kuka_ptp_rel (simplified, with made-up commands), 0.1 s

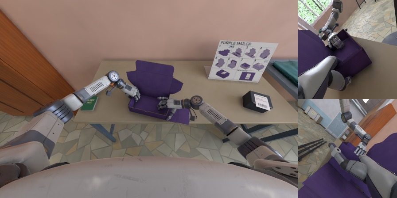R joints 21 40 -41 89 112 -52 -86, 472 -105 778, 11 49 -86, 8 86 50, 8, tips 108 60 59, 21 82 125, 1 84 126, -13 77 121, -38 123 85. L joints 53 32 -64 72 100 -71 -82, 548 113 800, 4 -9 -100, 28 96 -7, 4, tips 15 -42 122, 21 -60 124, 5 -60 124, -12 -61 121, -28 -62 109. Torso joints 700. Base. Head 0 54. Camera 120 0 1402, 58 0 -81, 0 -100 0

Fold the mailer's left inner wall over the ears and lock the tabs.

R: PTP_REL {A1 0.02, A2 -0.03, A3 0.01, A4 -0.08, A5 0.03, A6 -0.04, A7 -0.04}
R: GRIP(0.0)
L: PTP_REL {A1 -0.94, A2 0.96, A3 0.40, A4 2.19, A5 -1.27, A6 2.62, A7 -0.26}
L: GRIP(0.0)
L: SET_thumb({thumb_x -0.8, thumb_y 4.1, thumb_z 3.0})
L: SET_index({index_x 0.1, index_y -3.0, index_z 1.0})
L: SET_middle({middle_x 0.0, middle_y -1.0, middle_z 1.0})
L: SET_ring({ring_x -0.4, ring_y -1.3, ring_z 0.5})
